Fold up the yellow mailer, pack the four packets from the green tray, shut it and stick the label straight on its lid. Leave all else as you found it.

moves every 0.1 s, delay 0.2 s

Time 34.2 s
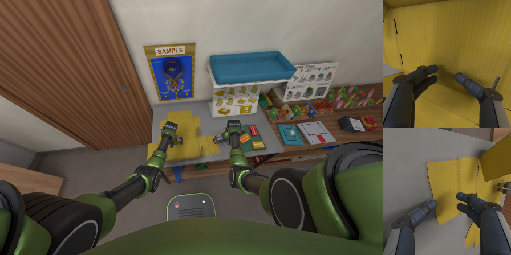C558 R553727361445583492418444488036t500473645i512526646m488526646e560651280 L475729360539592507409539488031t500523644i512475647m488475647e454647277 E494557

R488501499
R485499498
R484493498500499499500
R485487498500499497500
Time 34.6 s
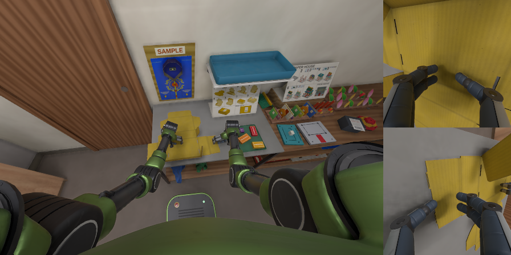C558 R551728361446584493417445488038t500471645i512526646m488526646e559651280 L475729360539592507409539488032t500524644i512475647m488475647e454647277 E494557

R486483498500500494500t500509500
R487483498501500493500t500514499
R485484498501500492500t500517498
R484486498501500492500t500519497
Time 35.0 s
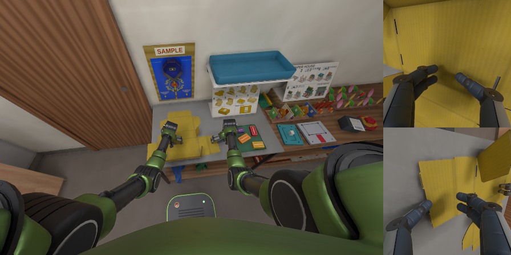C558 R548723360451587493414451488047t500461647i512526646m488526646e556652277 L475729360539592507409539488032t500524644i512475647m488475647e453647277 E494557

R482487498501500492500t500521497 Lt500533503
R480489498501500492500t500522496
R479492497500499493500t500522496
R482496498500499494500t500521495
